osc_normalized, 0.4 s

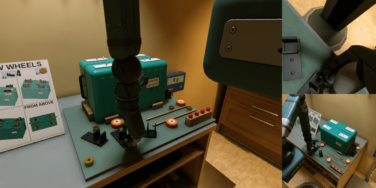R 410 88 60, 60 -4 -80, -80 5 -60, 19, tips 15 30 124, 21 64 125, 4 64 125. Base. Camera 57 334 399, 69 -60 -41, -65 -76 1

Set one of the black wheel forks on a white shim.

[-0.001, -0.003, -0.099, 0.008, -0.011, 0.000, 0.59, 0.000, 0.000, 0.000, 0.000, 0.000, 0.000, 0.000, 0.000, 0.000, 0.000, 0.000, 0.000]
